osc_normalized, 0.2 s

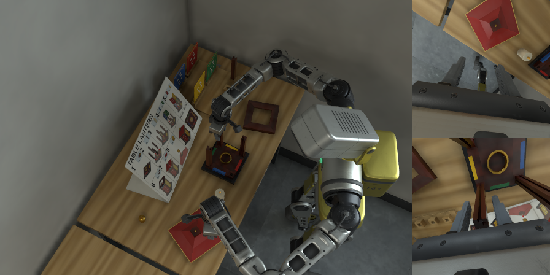R 455 -209 132, 0 0 -100, 36 93 0, 41. L 450 220 238, 0 0 -100, 0 -100 0, 60. Base. Camera 404 699 1856, 5 -45 -89, -100 -10 -1

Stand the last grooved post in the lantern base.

[-0.001, 0.001, 0.110, 0.000, 0.000, 0.000, 0.26, 0.000, 0.000, 0.000, 0.000, 0.000, 0.000, -0.08, 0.000, 0.000, 0.000]
